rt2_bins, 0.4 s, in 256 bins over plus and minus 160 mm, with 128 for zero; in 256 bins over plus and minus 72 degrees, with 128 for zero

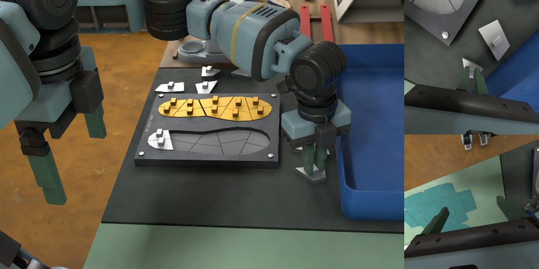R 424 -145 299, 0 0 -100, 0 100 0, 110. L 680 203 25, 0 1 -100, 85 52 0, 11. Base. Camera 715 -589 695, -23 77 -60, 97 23 -9

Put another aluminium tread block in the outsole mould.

0 128 128 128 128 128 128 0 114 130 164 127 128 125 255 128 128 128
